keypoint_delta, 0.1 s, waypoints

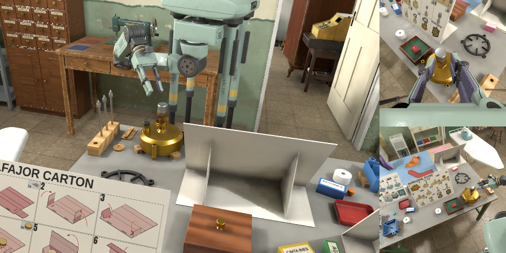R -100 457 1136, 40 67 -63, -85 0 -53, 34. Base. Camera 1485, 3 47 88, 100 -7 0

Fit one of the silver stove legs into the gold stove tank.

R486496523481503486475502498 B499500500
